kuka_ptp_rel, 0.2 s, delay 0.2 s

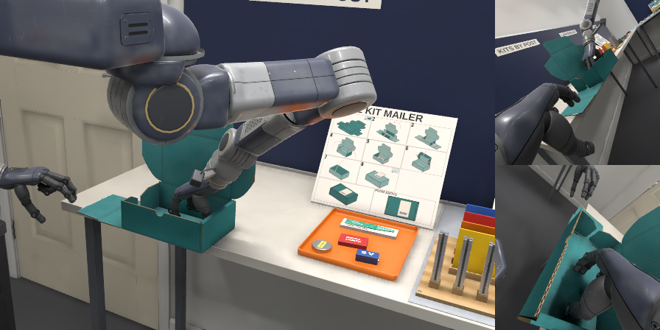R joints 33 89 -126 93 119 -22 -50, 425 -48 817, 4 0 -100, 11 99 0, 58, tips 15 10 124, 23 82 125, 7 85 125, -10 40 66, -21 39 59. L joints 106 64 -125 85 153 -59 -119, 344 280 817, 31 -52 -80, -43 67 -60, 76, tips 15 -1 125, 24 -93 126, 6 -93 126, -10 -40 66, -22 -39 59. Torso joints 572. Base. Camera -469 -616 1344, 85 41 -33, 45 -89 5

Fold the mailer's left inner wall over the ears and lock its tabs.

R: PTP_REL {A1 -0.05, A2 -0.21, A3 -0.11, A4 -0.14, A5 -0.08, A6 0.11, A7 -0.07}
R: GRIP(67.0)
R: SET_index({index_x 0.0, index_y 1.0, index_z 0.0})
L: PTP_REL {A1 -1.48, A2 -5.12, A3 2.18, A4 -7.61, A5 -3.18, A6 -3.92, A7 -2.23}
L: GRIP(88.4)
L: SET_thumb({thumb_x -0.1, thumb_y 2.0, thumb_z 0.0})
L: SET_index({index_x 0.0, index_y -1.3, index_z 0.0})
L: SET_middle({middle_x 0.0, middle_y -2.4, middle_z 0.0})
SET_torso({t1 1.5})
